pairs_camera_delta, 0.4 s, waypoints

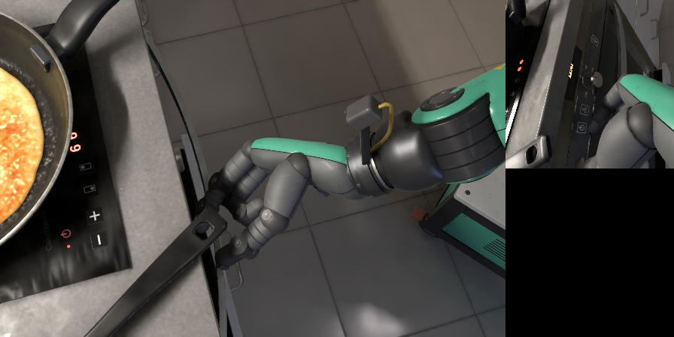R -38 72 598, -67 74 7, -44 -48 76, 25, tips 21 27 153, 22 89 154, 8 54 93. Camera 1406, 2 -38 -92

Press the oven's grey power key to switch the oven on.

position x=-16 y=+5 z=-2 rotation rx=+0.1 ry=+0.2 rz=+0.1 grip=-7 thumb thumb_x=+0 thumb_y=+1 thumb_z=+1 index index_x=-1 index_y=-1 index_z=+1 middle middle_x=+0 middle_y=-1 middle_z=+0
